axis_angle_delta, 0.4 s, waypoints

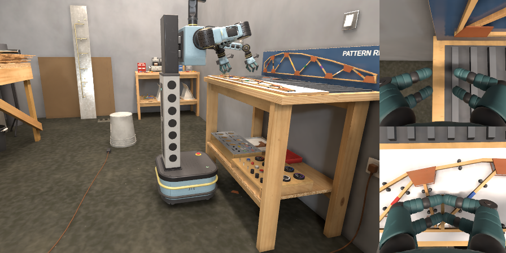R 362 135 887, 34 0 -94, 0 -100 0, 0, tips 19 -6 108, 19 7 109, -19 6 109, -19 -7 109. L 694 325 889, 42 0 -91, 0 -100 0, 33, tips 19 24 110, 19 -24 109, -19 -25 109, -19 25 109. Base. Camera -352 -1582 998, 23 93 -28, 97 -24 0

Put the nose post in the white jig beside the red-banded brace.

right position: 0.0 0.1 0.0; rotation: -0.86 -0.46 -0.24 0.3; thumb: 0.0 0.1 0.0; index: 0.0 -0.2 -0.1; middle: 0.0 -0.2 -0.2; ring: 0.0 0.2 -0.2
left position: 0.0 0.1 0.0; rotation: -0.20 -0.95 0.22 0.3; gripper: 3.3; thumb: 0.0 0.0 0.0; index: 0.0 0.0 0.0; ring: 0.0 0.0 0.0
base: -0.5 9.7 0.0
